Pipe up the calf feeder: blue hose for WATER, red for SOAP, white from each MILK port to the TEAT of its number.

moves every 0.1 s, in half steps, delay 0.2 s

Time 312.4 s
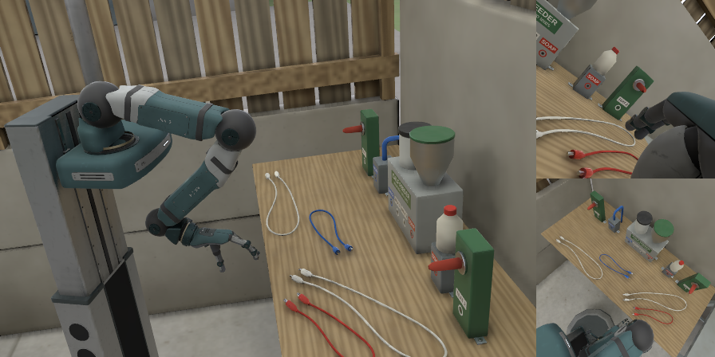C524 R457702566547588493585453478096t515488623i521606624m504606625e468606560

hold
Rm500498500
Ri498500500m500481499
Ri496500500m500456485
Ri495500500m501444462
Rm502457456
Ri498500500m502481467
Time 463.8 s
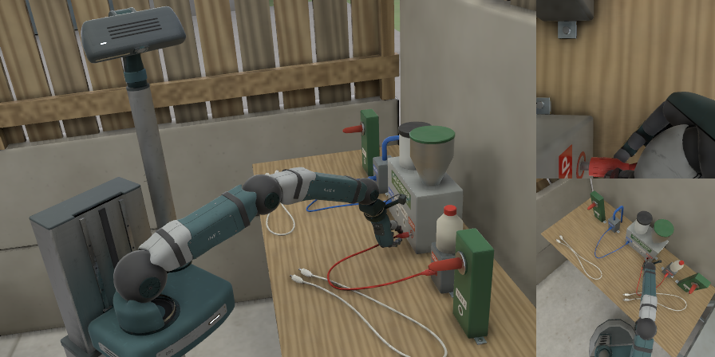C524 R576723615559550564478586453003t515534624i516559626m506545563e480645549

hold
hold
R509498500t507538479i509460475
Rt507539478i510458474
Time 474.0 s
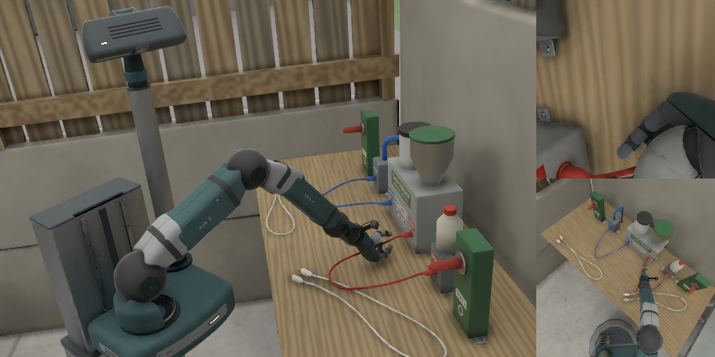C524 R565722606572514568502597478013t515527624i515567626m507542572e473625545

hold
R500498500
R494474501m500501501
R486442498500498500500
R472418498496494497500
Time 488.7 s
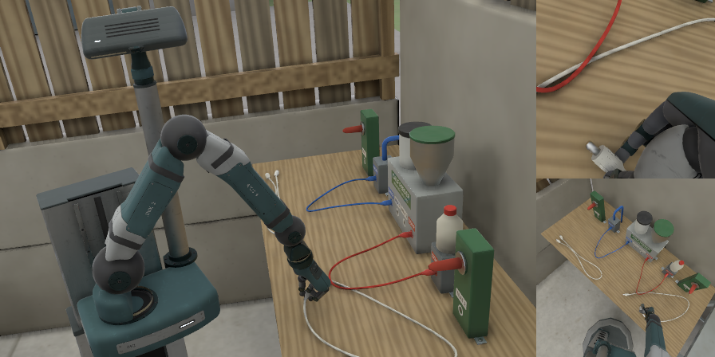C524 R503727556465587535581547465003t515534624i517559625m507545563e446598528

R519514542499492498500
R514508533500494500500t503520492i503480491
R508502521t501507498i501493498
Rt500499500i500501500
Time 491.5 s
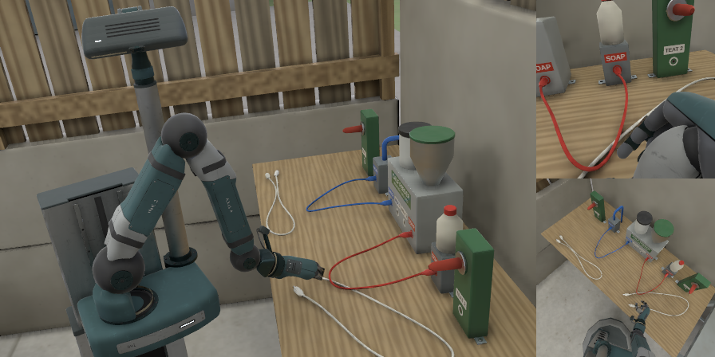C524 R506716566528568568592501461014t515526624i515567626m506543574e444597531

hold
R497498504491494500500
R493496504481486498500
R491494504474482497500
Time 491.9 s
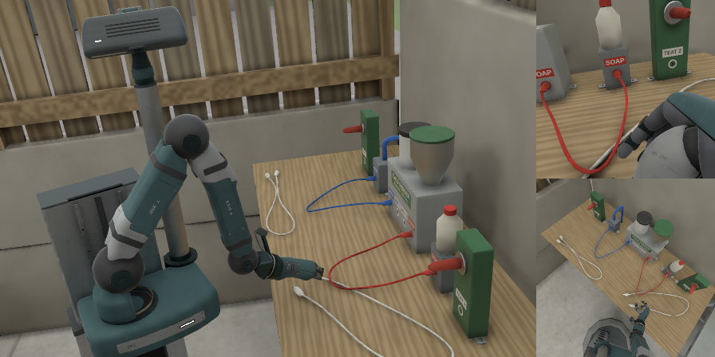C524 R506716566528569567593499462014t515526624i515567626m506543574e444597532

R489494505472480498500
R490494507470478499500
R488494508470476499500
R488494508470476499500
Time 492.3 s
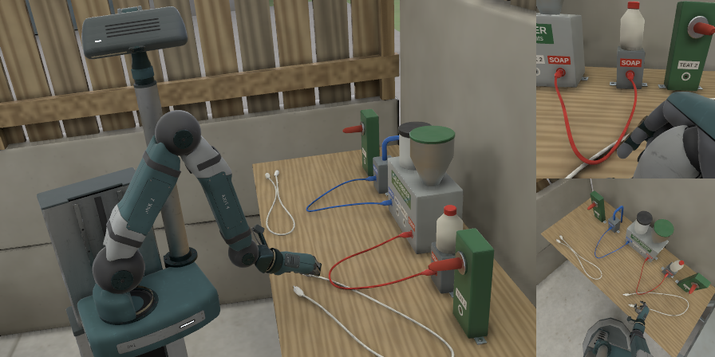C524 R503715567519582553598490480014t515526624i515567626m506543574e439593530

R490496507470476499500
R490496507473476500500
R488494508473474500500
R488494508472474498500
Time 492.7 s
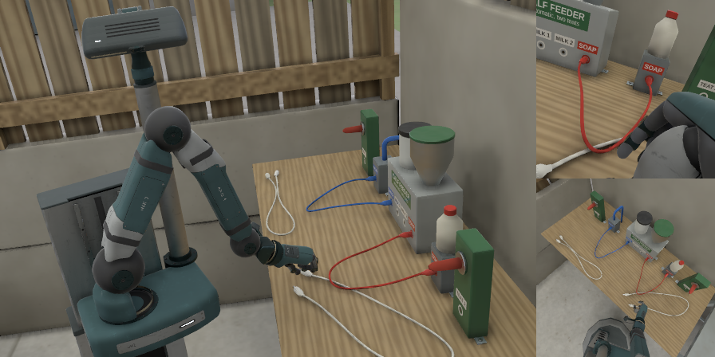C524 R501714567512591539599488498014t515526624i515567626m506543574e434591530

R487496506474474497500
R487496506475474499500
R488496508475472499500
R488496508475472499500
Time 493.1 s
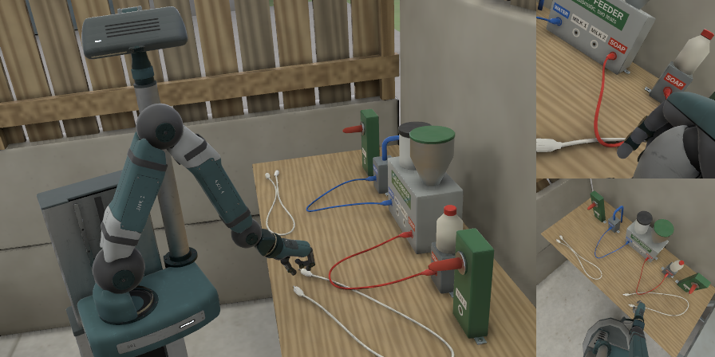C524 R498714568507597523597488521014t515526624i515567626m506543574e431589529

R488496508475472499500
R487496506477472498500
R489498505478472500500
R489500505479474499500
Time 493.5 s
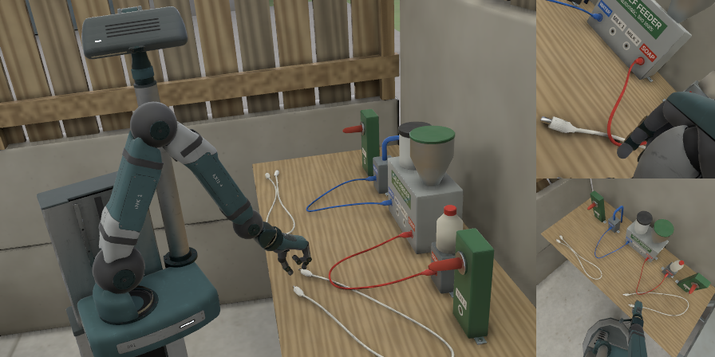C524 R495713569505600503589494545014t515526624i515567626m506543574e428587529

R489504505484478499500
R491516504487482500500
R495524503491488500500
R498518501
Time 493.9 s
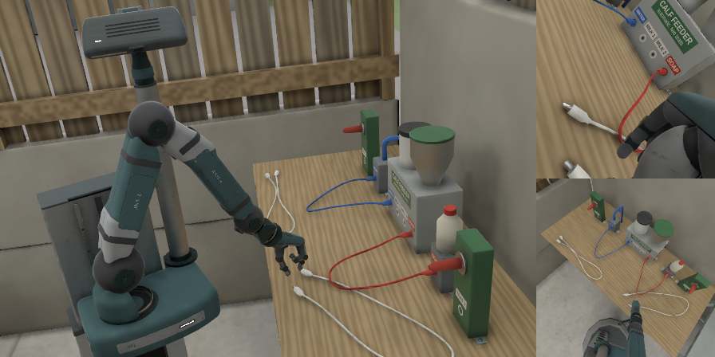C524 R494715569506600492581500559014t515526624i515567626m506543574e428588530

hold
R498500501500500500500
hold
R501504502
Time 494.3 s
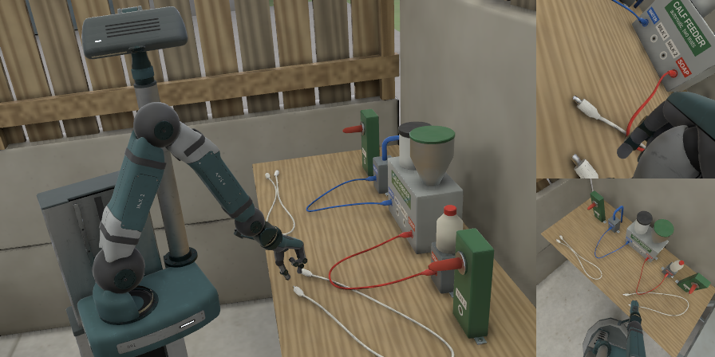C524 R493717569506599491580500560014t515526624i515567626m506543574e430589531

R505524502
R509548505
R510558506
R506554504
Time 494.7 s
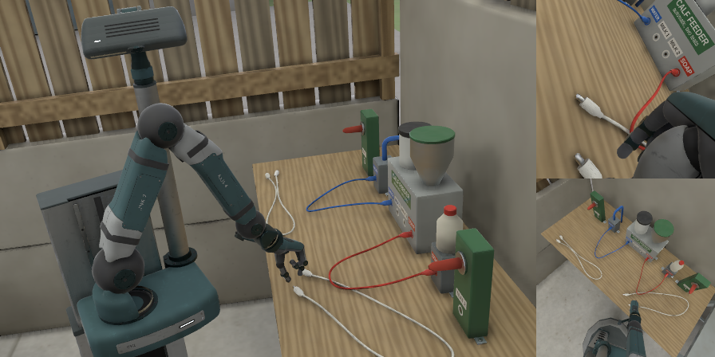C524 R495722570506599491580500560014t515526624i515567626m506543574e434592534

R501544502
R500532500
R500518500
hold
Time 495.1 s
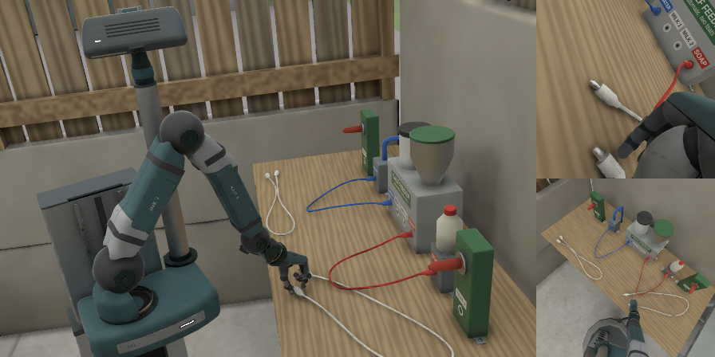C524 R495732570506599491580500560014t515526624i515567626m506543574e442598538

hold
Rt500504501i500495500
hold
Rt500504500i500494500
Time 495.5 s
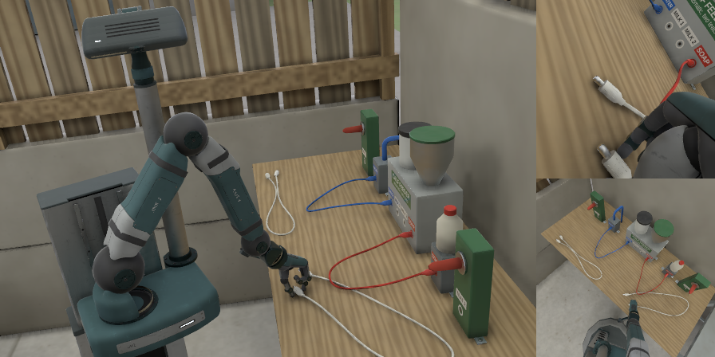C524 R495733570506599492580500560013t515527624i515567626m506543574e443598538

Rt500505500i501494500
Rt500506500i501494500
Ri501494500
Rt500503499i500495499
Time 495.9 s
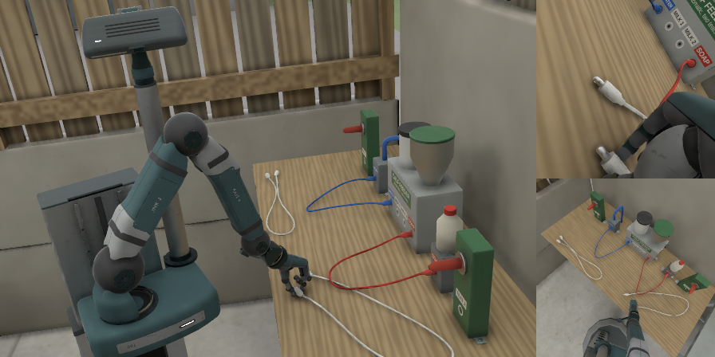C524 R496732570506599492580500560005t515532625i516561626m506544574e443598538

Rt501509497i502489496m500500498
Rt501515494i502484493m500500497
Rt502516494m500500497
Rt502518494i503484494m500500497
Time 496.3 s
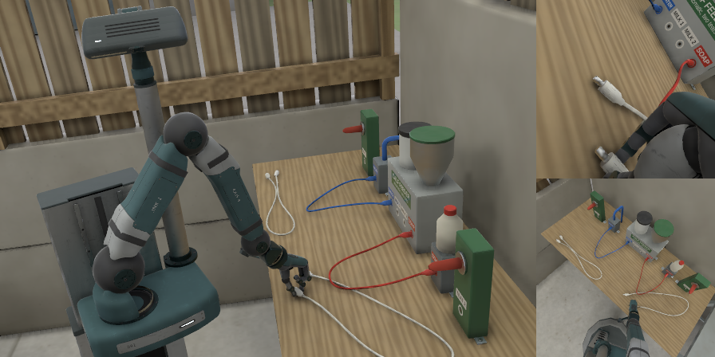C524 R495733570506599492580500560004t515532624i516558625m506544572e443598538

Rm500500497
Rm500500497
Rm500500497
hold
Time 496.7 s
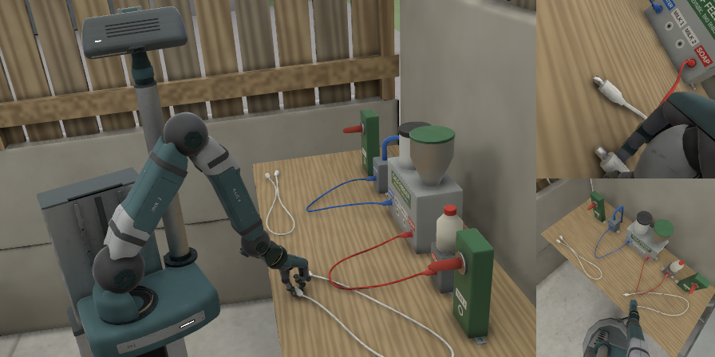C524 R495733570506599492580500560003t515533624i516559625m507544569e443598538

Rm500500497
R504500496503506501500
R509502491506514504500
R515502486510522506500m500500497
R520502481512526507500
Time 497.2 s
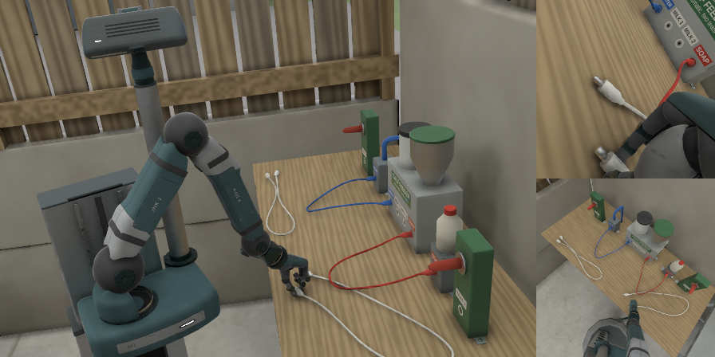C524 R496733570505600494583500556003t515533624i517559625m507544565e443598538

R521502479514530506500
R521502479515530508500
R521502479514530506500
R522502476516530505500
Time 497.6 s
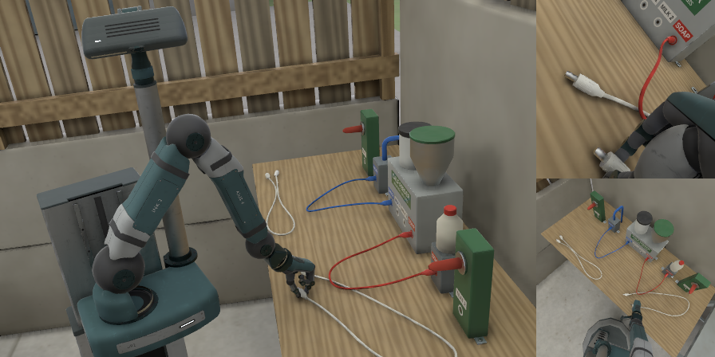C524 R500733566499600504593500537003t515533624i517559625m507544563e445599536

R522502476518530505500
R520504477517530503500
R520504477517530503500
R521504474517530503500
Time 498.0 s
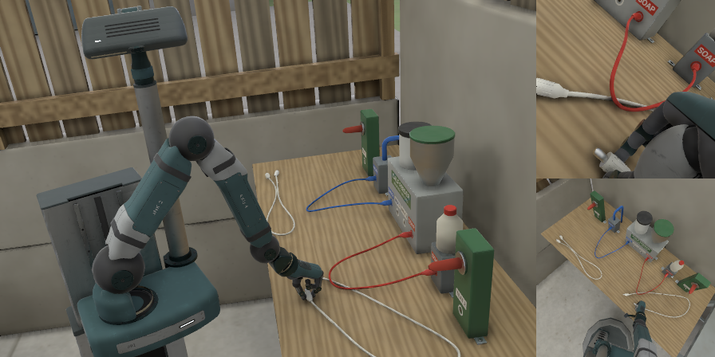C524 R504732563497599515598500518003t515533624i517559625m507544563e447600533

R521504474518530500500
R521506474520530499500
R521506474519528497500
R521506474519528497500
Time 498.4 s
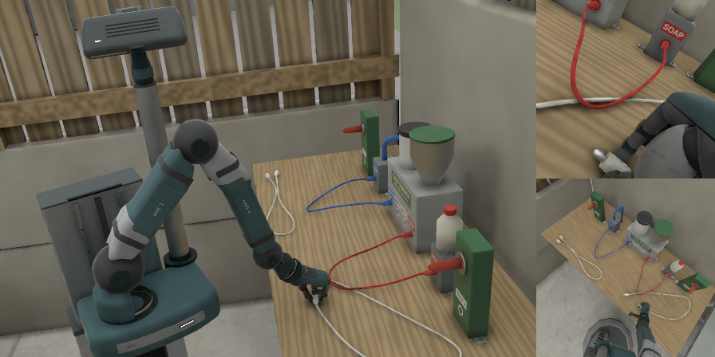C524 R509732558502595530600500493003t516533624i517558625m507544563e450601530

R521504474521528497500
R523504473520528495500
R523504473522526494500
R524504472521526492500
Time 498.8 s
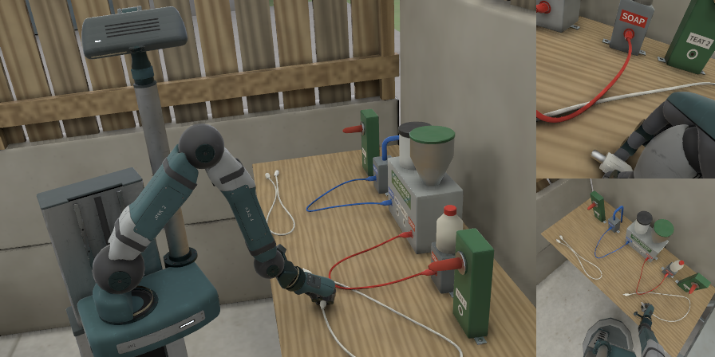C524 R513733554510590541597500476003t516533624i517559625m507544563e453603528

R523506471522526489500
R523506471522524489500
R525506470522524489500
R527506469522524487500
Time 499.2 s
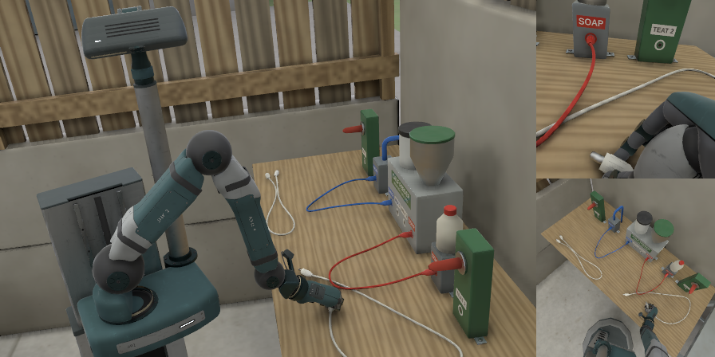C524 R519733549524582552591500458003t516533624i517558625m507544563e458607526

R527506469523522484500
R527506469522520485500
R523504473518516487500
R516504479513512489500
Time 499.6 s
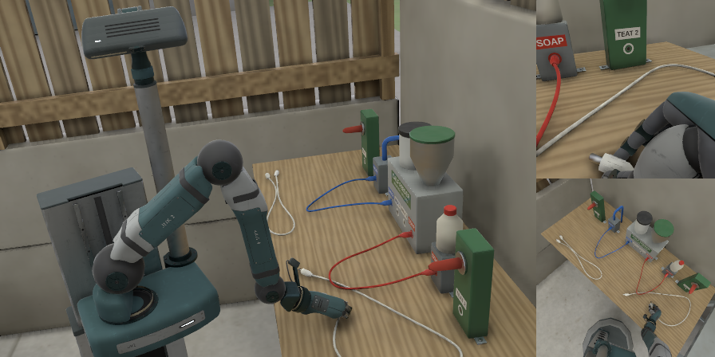C524 R525733543541569559582500443003t517533624i517558625m507544563e463613523

hold
R503502496503502496500
hold
R502502499500500500500
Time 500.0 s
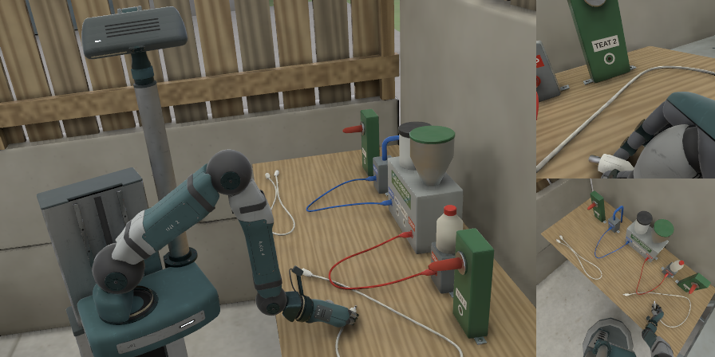C524 R528733540549562561578500437003t517533624i517558625m507544563e466617522

hold
hold
R500486500t501520493i502481493m500501500
R500468500t502528488i504474488
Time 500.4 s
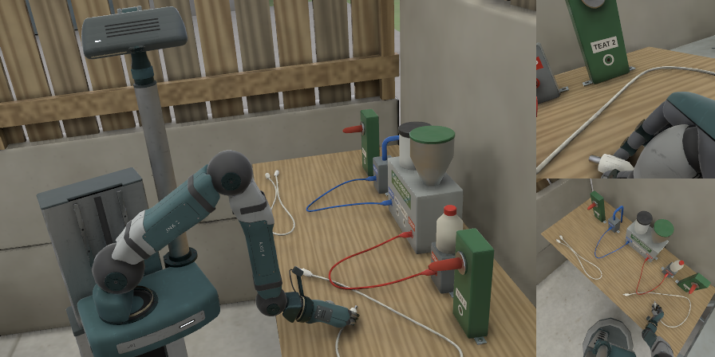C524 R529733539550561561578500437003t517533624i517558625m507544563e466617522

R500452500t503529488i505473487
R500444500
R498444501i505472487
R499450503
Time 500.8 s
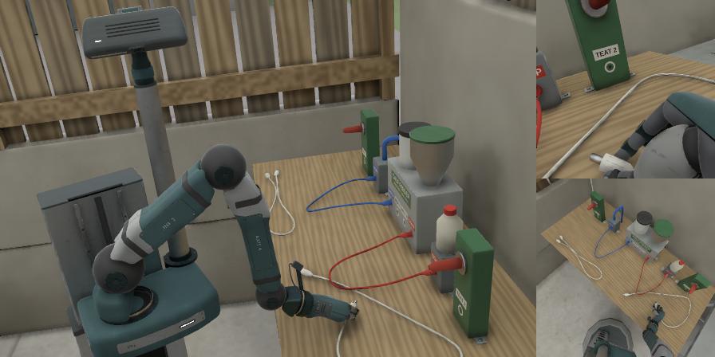C524 R529726539550562561578500437003t516533624i516558626m507545563e460609521

R501470502
R500490500
hold
R500500500
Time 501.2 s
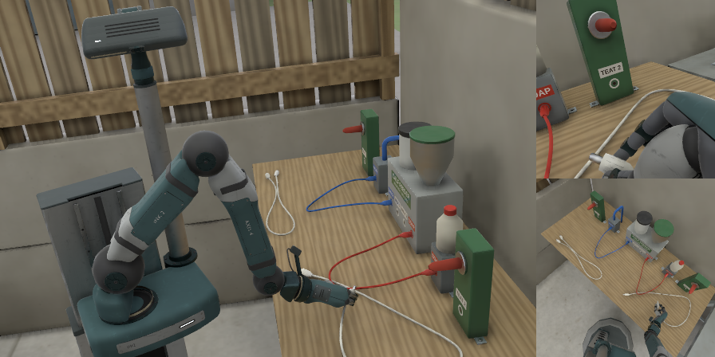C524 R529717539549562561578500437003t516533624i516558626m507545563e454603520

R502502499502500499500t503527489i505474488
R510516493506504495500t502524491i504477490
R519532484513510489500t502522492i504479491
R522544478517512485500t502520493i504480492
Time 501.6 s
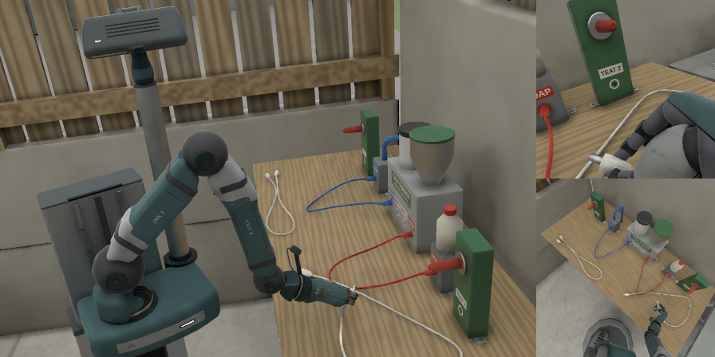C524 R529718539550561562577500437003t516533624i516558626m507545563e456605520

R523546475516512483500i503481492
R522546476516512483500t502519494i502482493
R517542480513510487500t502518494i501482493
R511538486507506492500i503483494
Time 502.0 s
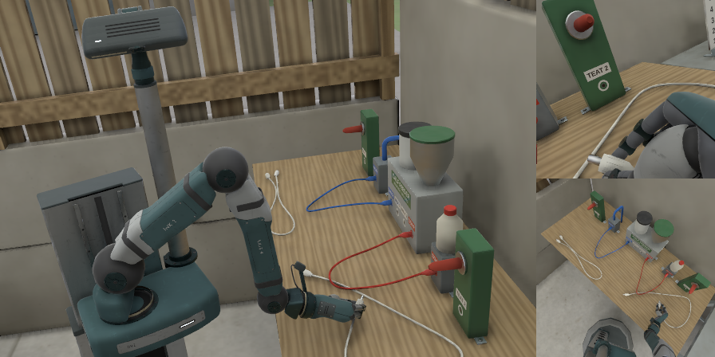C524 R534727535561547563572500430004t516533624i516558626m507545563e468620519

R504530494503502496500
R501518497t501517494
R499506498
Ri503484494
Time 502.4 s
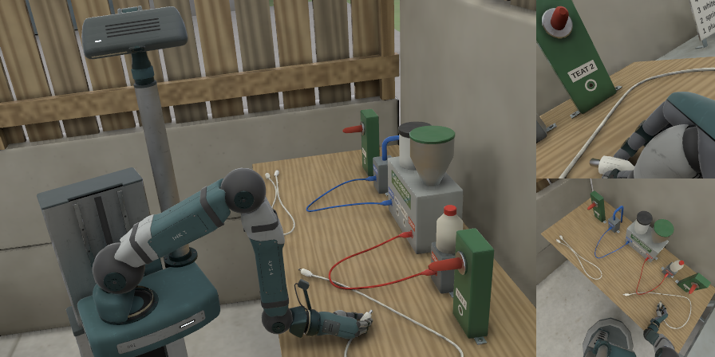C524 R537734533566541563569500428004t517533624i516559626m507545563e473628519

hold
R500498500t500520493i503481492
R500484500t501528488i504473487
R502466499499500503500t502529488
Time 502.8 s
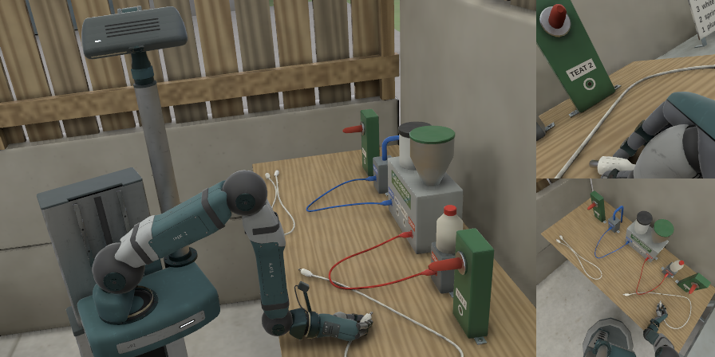C524 R537734533566541563569500428004t517533624i517558626m507545563e473628518

R505448502495498507500t503529488i505472487
R510436502489496510500
R513438503488494512500
R513446503488496512500
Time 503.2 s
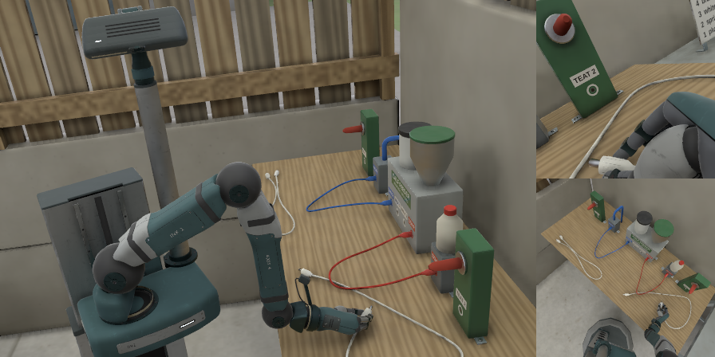C524 R538724533563546562570500429003t516533624i517558626m507545563e466616518

R505466502493496508500
hold
hold
hold
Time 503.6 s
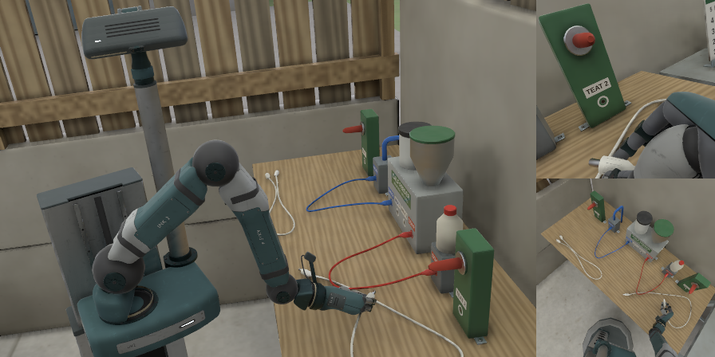C524 R539717533559553561572500430003t516533624i516558626m507545563e459608517

R509500496506504504500
R519500493514508511500
R524500490519512515500
R528498489520514519500
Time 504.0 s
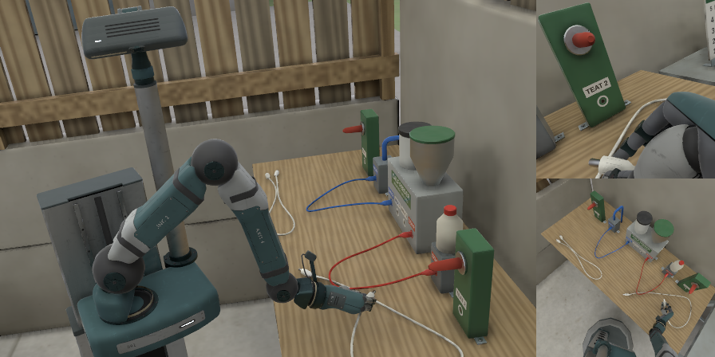C524 R540717532559553561570504429003t516533624i516558626m507545563e459608517

R530498488523516520500
R530500485523518520500
R532500484523518520500
R532500484520520519500
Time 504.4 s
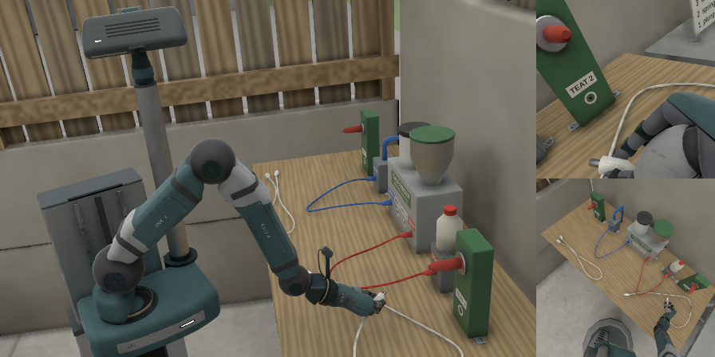C524 R547717530559550563558528424003t516533624i516558626m507545563e458606516

R530500485520520519500
R530500485520520519500
R530500485520522519500
R530500483519522520500
